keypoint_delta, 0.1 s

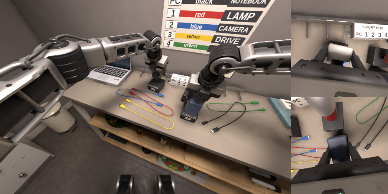R 222 314 294, 11 97 24, 91 0 -40, 50. L 76 303 500, 25 88 40, 84 0 -54, 66. Base. Head 0 46. Camera 422, 0 72 70, 100 0 0

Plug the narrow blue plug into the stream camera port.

R500494497509500496491500504 L500494501490500509506500495 B500500500 E499500
